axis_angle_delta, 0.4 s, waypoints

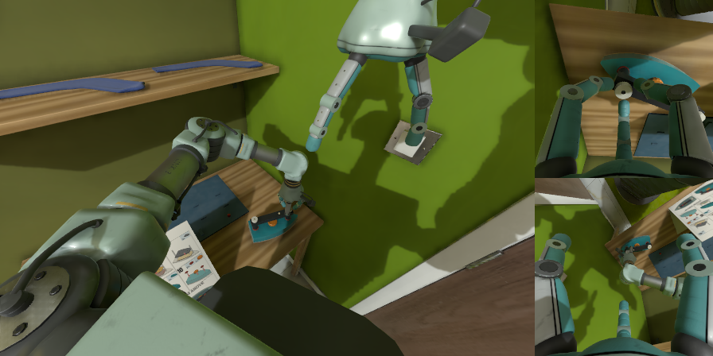R 383 25 586, 0 0 -100, 0 100 0, 142, tips 0 -82 147, 71 41 147, -71 41 147. L 534 140 118, 0 0 -100, -99 -15 0, 32, tips 0 24 146, 21 -12 146, -21 -12 146. Base. Camera 101 36 718, 65 30 -70, 42 -91 0

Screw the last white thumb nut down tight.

right position: 0.0 0.0 0.0; rotation: 0.66 -0.75 -0.04 0.1
left position: 0.0 0.0 0.0; gripper: 1.9; thumb: 0.0 -0.5 0.0; index: -0.7 0.3 0.0; middle: 0.6 0.3 0.0
base: 0.0 0.0 0.0
